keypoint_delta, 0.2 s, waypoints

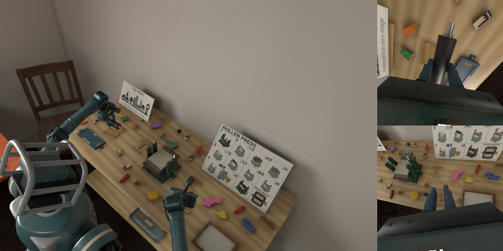R 46 1026 646, 24 71 66, 94 1 -34, 18. L -410 1170 1216, 9 99 12, -54 15 -83, 35. Base. Camera 1298, 3 69 72, 100 -5 0

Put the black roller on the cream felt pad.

R500500499 L525458481520495529482505470 B500500500
